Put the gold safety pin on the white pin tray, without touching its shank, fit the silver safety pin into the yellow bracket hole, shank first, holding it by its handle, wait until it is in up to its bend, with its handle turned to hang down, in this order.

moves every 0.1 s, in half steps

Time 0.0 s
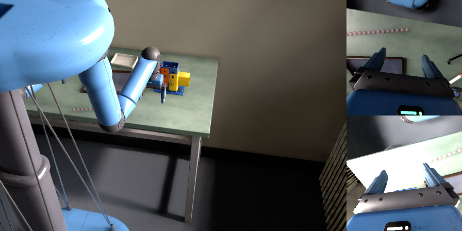C543 R484776573500600500402500520094e450742505 L395776598500600500402500520094e352740534

hold
B501499497
B504497488
B507493475
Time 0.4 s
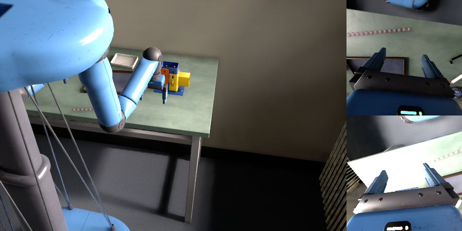C543 R487776571500600500402500522094e451742505 L398776598500600500403500522094e353740535

B511490463
B514487453
B517484444
B519482436
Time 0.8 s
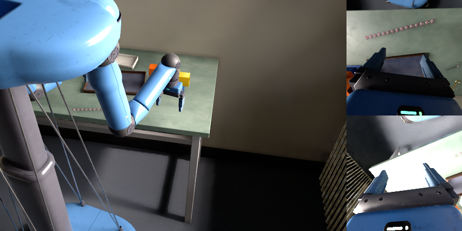C543 R508776560500600500407500537094e461742500 L424776600500600500407500537094e368740544

B520480430
B521479427
B522479425
B522479425
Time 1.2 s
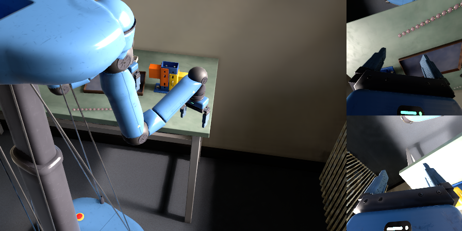C543 R533776538500600500418500557094e474742490 L461776596500600500418500557094e393740553

B521479426
B520480431
B518483438
B516485446
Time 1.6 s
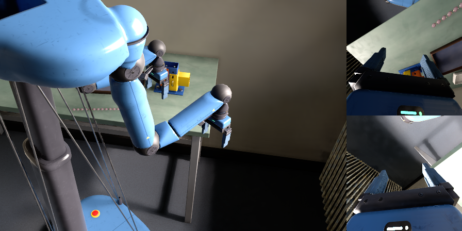C543 R552776513500600500431500572094e484742478 L493776585500600500431500572094e418740557

B513488456
B510491467
B506494478
hold
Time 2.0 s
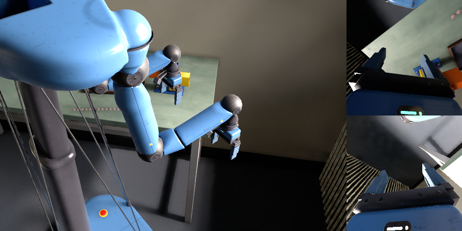C543 R558776501500600500438500578094e488742471 L506776578500600500438500578094e431740557

hold
hold
hold
hold
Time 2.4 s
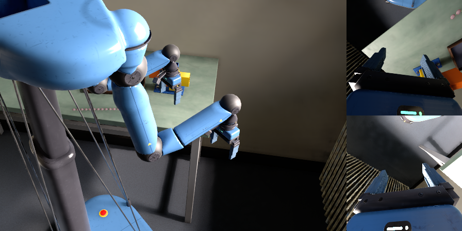C543 R557776501500600500438500578094e488742471 L504776578500600500438500578094e431740557

hold
hold
hold
hold
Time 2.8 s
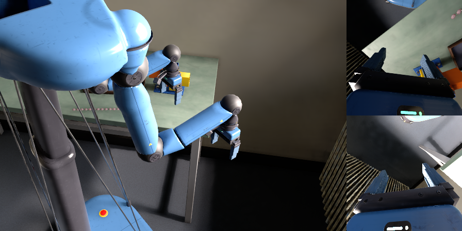C543 R558776501500600500438500578094e488742471 L505776578500600500438500578094e431740557

hold
R500508500e500510500 L500508500e500510500
R500524500e500524500 L500524500e500524500
R500534500e500536500 L500534500e500536500
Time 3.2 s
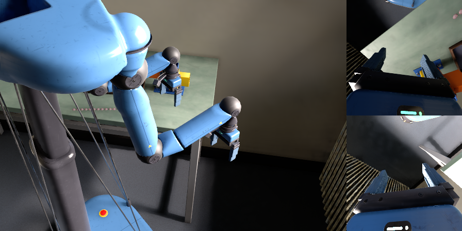C543 R558780501500600500438500578094e488745471 L505780578500600500438500578094e431742557

R500534500e500536500 L500532500e500536500
R500522500e500524500 L500522500e500524500
R500506500
hold
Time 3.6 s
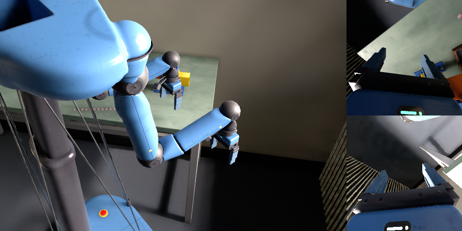C543 R558784501500600500438500578094e488750471 L505784578500600500438500578094e431748557

hold
hold
hold
L501496510508490496476
L502492523516480491500
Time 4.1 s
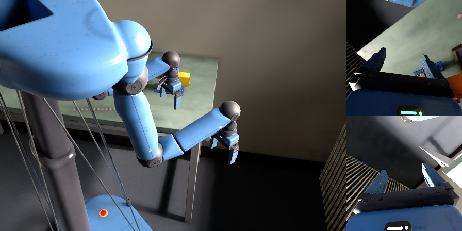C543 R558784501500600500438500578094e488750471 L505783579501600502435499576094e431748556

L499490533521472487500
L498488539527466485500
L498486542528464483500
L500486543528464483500
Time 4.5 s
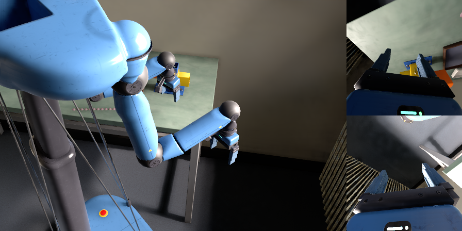C543 R558784501500600500438500578094e488750471 L505781587509597522419495558070e426749555

L500486543530462484500
L500484543530462484500
L498484542528464483500
L495486540527466485500
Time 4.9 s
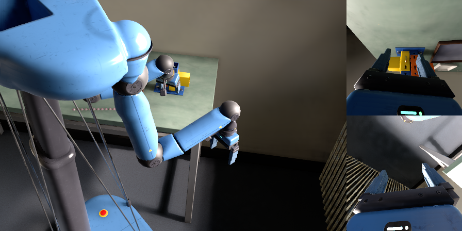C543 R558784501500600500438500578094e488750471 L505777597511588546405496531070e424750553

L495488533522472488500
L499490523516480491500
L499494512509488494500
hold
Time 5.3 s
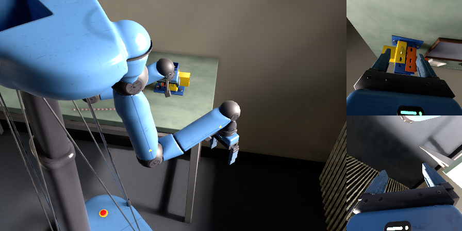C543 R558784501500600500438500578094e488750471 L504776602509581558401500515070e424750553

hold
hold
L502518511503500499460
L505536525504500501460
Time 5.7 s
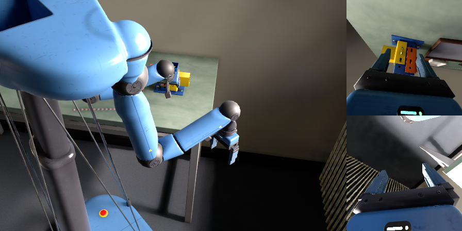C543 R558784501500600500438500578094e488750471 L504778604509580559401500514069e423750553

L507552536507498500460
L511558541508498498464
L508548539506498499500
L506530531506500499500
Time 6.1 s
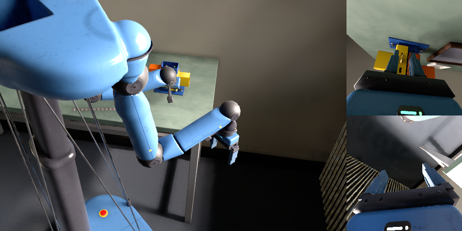C543 R558784501500600500438500578094e488750471 L506789612508577563401500513030e424749554

L503518524
L503510521
L503506521
L502504518
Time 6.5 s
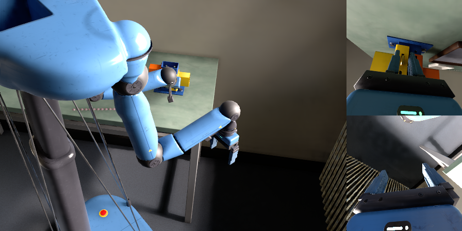C543 R558784501500600500438500578094e488750471 L507792617508576564401500513026e426749555

L502502511
hold
hold
L501500503500500500474
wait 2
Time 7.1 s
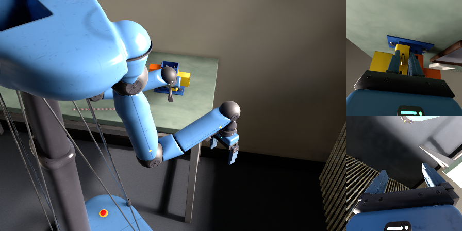C543 R558784501500600500438500578094e488750471 L507792618508577564401500513025e426749556

hold
hold
L496500502
L496500502500498500500
hold
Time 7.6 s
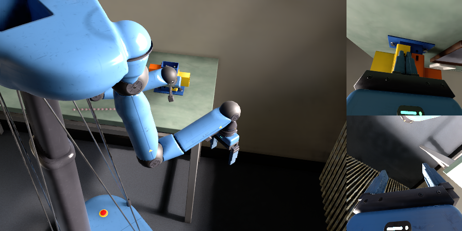C543 R558784501500600500438500578094e488750471 L508792618509577564401500514007e426749556

hold
hold
L493500481
L491500460
L490500447
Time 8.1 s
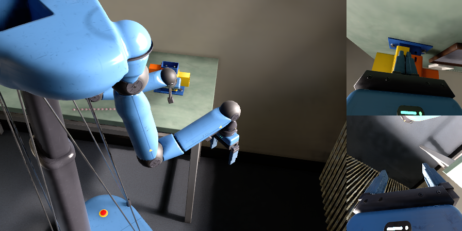C543 R558784501500600500438500578094e488750471 L507792614509576564401500513007e425749554

L489500445
L488500442
L487494441
L471476442497492501500
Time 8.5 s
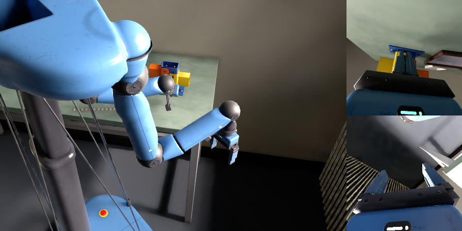C543 R558784501500600500438500578094e488750471 L504791601508576564401500513007e420750552

L453454444494486498500
L437440451492482497500
L427434461492478497500
L422434479492476497500
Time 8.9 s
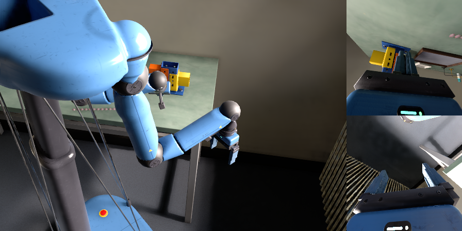C543 R558784501500600500438500578094e488750471 L492779590502580561400503500007e413751550

L420442504492474497500
L426460539489470498500
L433480568489468498500
L442496586489470498500
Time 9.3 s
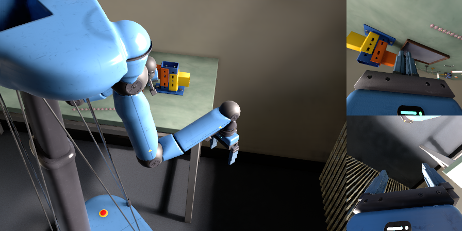C543 R558784501500600500438500578094e488750471 L475770597492584554402504479007e408751550

L453508596491472496500
L460514599493474496500
L466516598495478497500
L469516600494480498500
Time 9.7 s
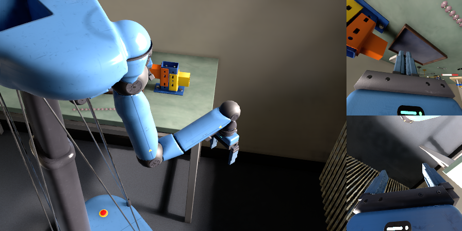C543 R558784501500600500438500578094e488750471 L466773617485588545408505460007e411751552

L469518600492478497500
L469520600493478496500
L469520600495480497500
L469520600495480497500
